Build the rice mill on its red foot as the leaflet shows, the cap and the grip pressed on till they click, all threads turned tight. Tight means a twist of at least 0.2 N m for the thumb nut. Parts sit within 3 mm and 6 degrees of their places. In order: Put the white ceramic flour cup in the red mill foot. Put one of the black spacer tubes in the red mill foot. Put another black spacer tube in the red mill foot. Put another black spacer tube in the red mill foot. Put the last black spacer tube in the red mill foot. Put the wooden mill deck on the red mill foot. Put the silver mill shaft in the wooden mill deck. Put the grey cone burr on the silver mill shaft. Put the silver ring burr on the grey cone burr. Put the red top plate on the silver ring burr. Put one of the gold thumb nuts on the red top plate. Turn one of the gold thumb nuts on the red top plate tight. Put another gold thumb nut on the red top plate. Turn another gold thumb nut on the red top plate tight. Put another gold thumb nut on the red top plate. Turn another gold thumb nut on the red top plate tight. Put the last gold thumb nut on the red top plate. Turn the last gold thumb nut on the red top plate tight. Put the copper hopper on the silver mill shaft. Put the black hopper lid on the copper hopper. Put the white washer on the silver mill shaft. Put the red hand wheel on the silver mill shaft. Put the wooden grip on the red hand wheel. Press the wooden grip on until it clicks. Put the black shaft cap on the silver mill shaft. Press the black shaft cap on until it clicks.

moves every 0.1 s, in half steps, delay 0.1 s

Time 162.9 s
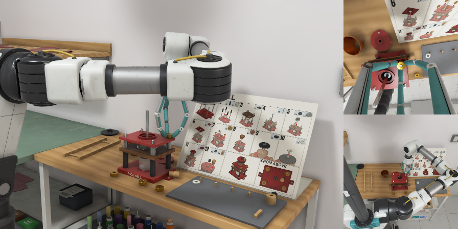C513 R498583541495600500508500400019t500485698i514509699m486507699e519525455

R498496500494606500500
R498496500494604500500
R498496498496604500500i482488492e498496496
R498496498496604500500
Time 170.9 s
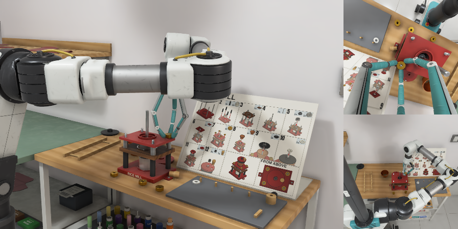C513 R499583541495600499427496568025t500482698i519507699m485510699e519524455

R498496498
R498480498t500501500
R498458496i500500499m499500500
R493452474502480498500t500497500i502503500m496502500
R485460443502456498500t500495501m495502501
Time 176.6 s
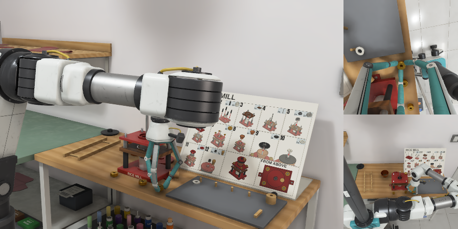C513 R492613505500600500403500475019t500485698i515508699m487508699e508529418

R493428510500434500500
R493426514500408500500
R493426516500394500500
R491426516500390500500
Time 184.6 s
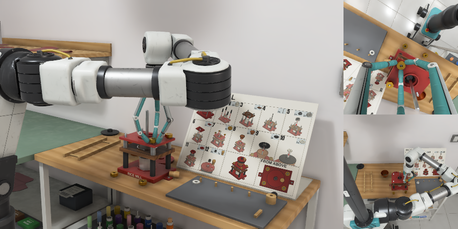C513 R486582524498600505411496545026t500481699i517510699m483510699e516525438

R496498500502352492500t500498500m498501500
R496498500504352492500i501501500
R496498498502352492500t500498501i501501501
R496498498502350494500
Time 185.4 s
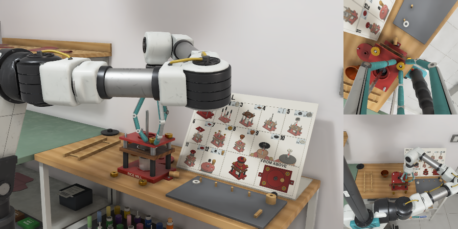C513 R486582524498600504462503408031t500478700i519511700m481511699e516525438

R498498500504352492500
R496498500504350492500
R496498500502350494500
R496498500502350494500e500498490
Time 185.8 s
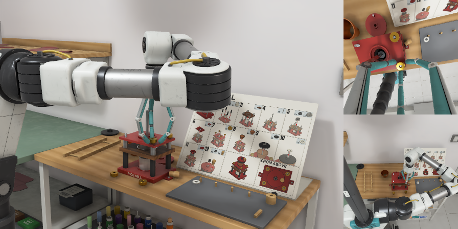C513 R486582524498600505542505409032t500478700i520511700m481511699e516526438

R498498500502352494500
R498498500504352492500
R496498498504350492500
R496498498504350492500
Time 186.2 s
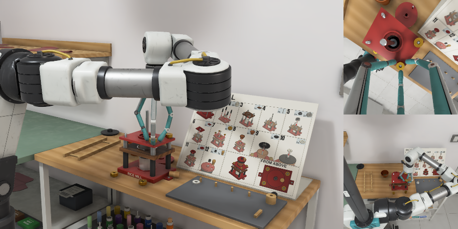C513 R486582524499600505595503470032t500478700i520511700m481511699e516526438

R496498498502350494500
R496496500502352494500
R498496500502352494500e498498496
R496498500502352492500
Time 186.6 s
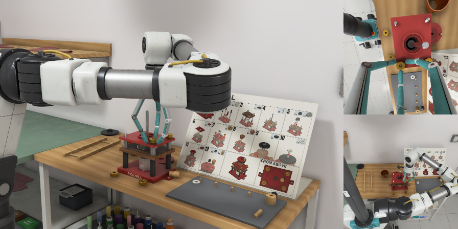C513 R486582524498600504587499550032t500478700i520511700m481511699e516526439

R496498500504350492500t500503500i497499500m502499501
R496498498502350492500t500505500i495498500m503498501
R498498500502358494500t500505500i495497500m504497500
R498496500502396496500t500503499i497498499m504498499
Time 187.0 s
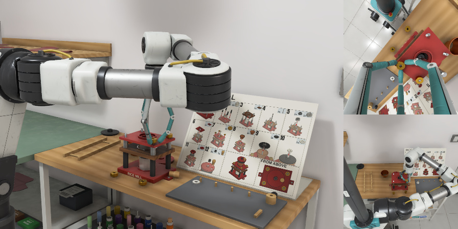C513 R486582524499600505523496597024t500482700i516510700m484509700e516526439

Rt500508497i491494496m510494496
Rt500514495i484490494m515491494
Rt500512496i487492495m513492495
R498496500500498498500m513493495
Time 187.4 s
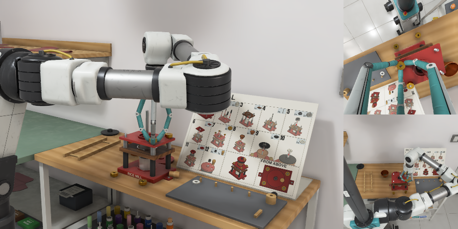C513 R486582524498600505498495600020t500483699i514509699m486507699e516527438

Rt500513496i485491494m515492494
Rt500515495i483489493m517491493
R498498500500524500500t500516494i481488492m519490492
R498498500500568504500
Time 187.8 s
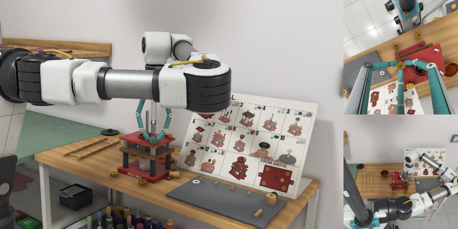C513 R486583524499600505499495600019t500484699i514509699m487508698e516527439

R498496500498612506500t500516495m518490493e498494492
R498496500498638506500i480490492m517488493
R498496500496646506500
R496496500498648506500i478493492m515486493
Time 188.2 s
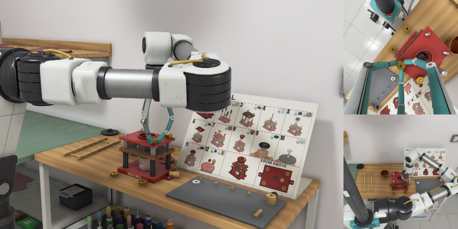C513 R486583524499600504561497579019t500484699i516506699m488509698e516526438

R498498500498650506500
R498498500498650506500
R498496500498650506500e499496488
R498496498498650508500
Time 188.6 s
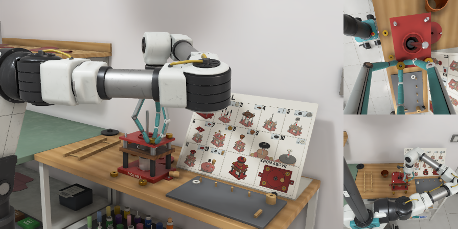C513 R486583524499600504600501509019t500483699i515507699m487508698e516526439

R498496498498650508500
R498498498498650508500
R498498498496650506500t500514495i483495494m514490494
R496498498496650506500t500511497i486497496m511491496
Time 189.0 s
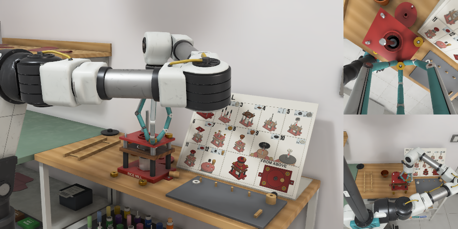C513 R486583524498600505574505432019t500483699i514507699m486507699e516526438

R496496498496650506500e500496490
R496496498498650506500t500513496i485495495m514490495
R496498498498650506500t500512496i487496496m513492495
R496498498498650506500i488495496
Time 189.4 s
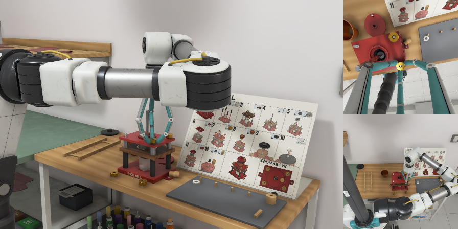C513 R486583524498600504500504400020t500483699i513508699m485507699e516525438

R496498500498650508500
R496496500498650506500
R496496500498650506500e499496488
R496498500498650506500
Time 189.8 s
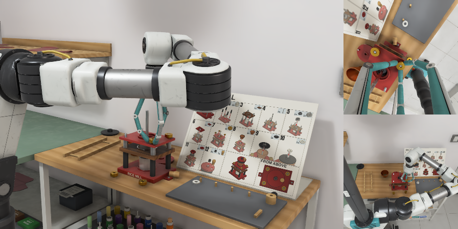C513 R486583524498600505426502433020t500484699i513508699m485508699e516526438

R496498500498650506500
R496498500498650508500
R496496500498650508500
R498496500498650508500
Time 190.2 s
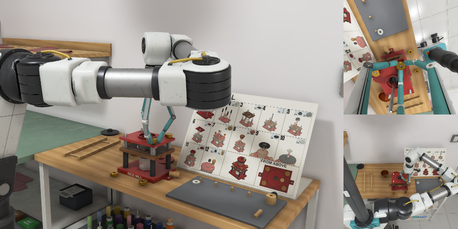C513 R486583524498600505400498509020t500484699i514508699m485508699e516525438

R498498500498650506500t500505498i493498498m506495497
R498498502496650506500t500499500i499500500m500499500e500496496
R498496502498600504500i501500500m499500500
R498496500500512500500t500498500i501501500m499500500
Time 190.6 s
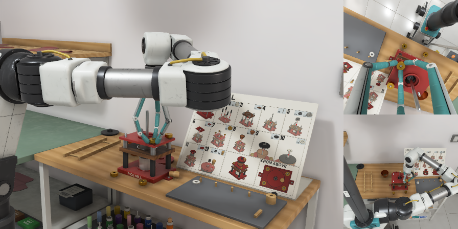C513 R486583524499600505436496577023t500482699i516508699m485509699e516525438

R496498500502428496500t500498500i500502500m498501500
R496498498502378494500t500498500i500502499m497501500
R496498498502358494500m498501500
R498498498502352494500t500499500i502501500m498501500
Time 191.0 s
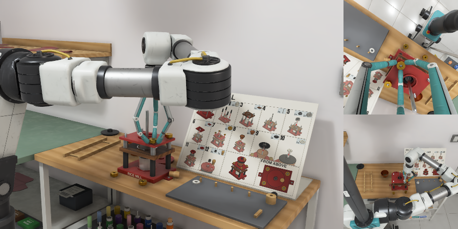C513 R486583524499600505408497538027t500480699i517510698m482510699e516525438

R498498498502352494500t500498500m499501500e498502492
R498498500504352492500i502501501m499501500
R496498500504352492500
R496498500504350492500
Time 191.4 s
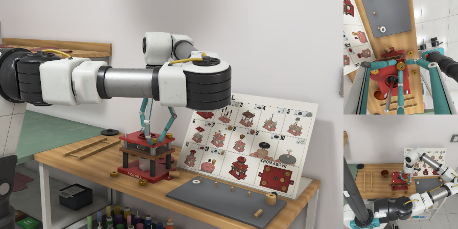C513 R486583524498600505409501458031t500478699i519511699m481511699e516525438

R496498500502350492500t500499501e500498494
R496496500502350492500
R496496500502352494500
R496496498502352494500
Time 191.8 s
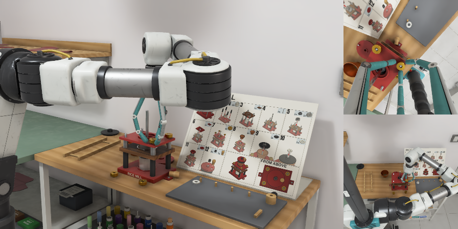C513 R486583524498600505470504405032t500477700i519511699m481511699e516525438

R498498498502352494500
R498498500504350492500
R498498500504350492500e498500492
R496498500504350494500
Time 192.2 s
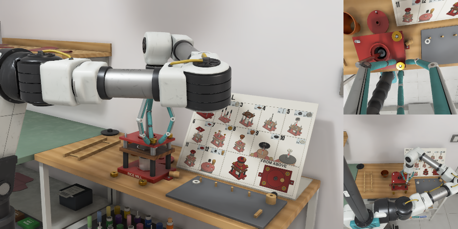C513 R486583524498600505550505413032t500477700i519511699m481511699e516526438

R496498500502350494500
R496498500502352494500
R496498500502352492500
R496496498504352492500e497498488
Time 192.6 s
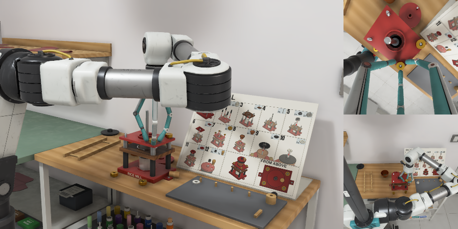C513 R486583524498600504597503478032t500477700i519511699m481511699e516526439

R496496498504350492500
R498496498502350494500
R498498500502350494500
R498498500502350494500
